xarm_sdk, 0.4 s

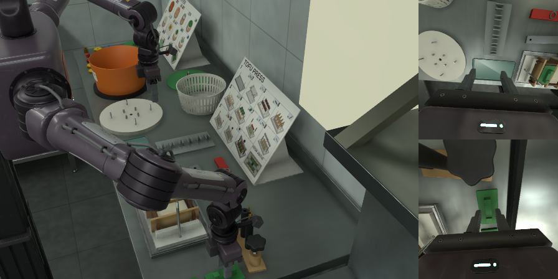R 417 -363 44, 0 0 -100, 3 -100 0, 32. L 409 281 231, 0 0 -100, -1 -100 0, 56. Base. Camera 124 -1076 1008, 28 77 -58, 94 -35 -2
right.set_servo_cartesian([416.7, -362.8, 44.2, 179.9, -0.2, 1.7])
right.set_gripper_position(246)
left.set_servo_cartesian([409.4, 280.7, 230.8, 179.9, -0.3, -0.4])
left.set_gripper_position(436)
base.move(0.0, 0.0, 0.0)

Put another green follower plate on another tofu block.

right.set_servo_cartesian([416.4, -362.1, 25.0, 179.9, -0.2, 1.7])
left.set_servo_cartesian([409.6, 280.8, 230.7, 180.0, -0.2, -0.4])
